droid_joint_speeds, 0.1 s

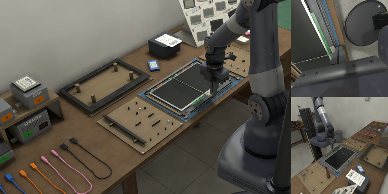R joints 25 21 117 -1 43 74, 337 -133 856, 0 -1 -100, -99 16 0, 2. Torso joints 440. Camera -264 1010 1816, 51 -61 -60, -80 -60 -7

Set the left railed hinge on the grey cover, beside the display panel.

[-0.72, -0.01, 0.02, 0.00, -0.02, 0.72, 0.97, 0.000]
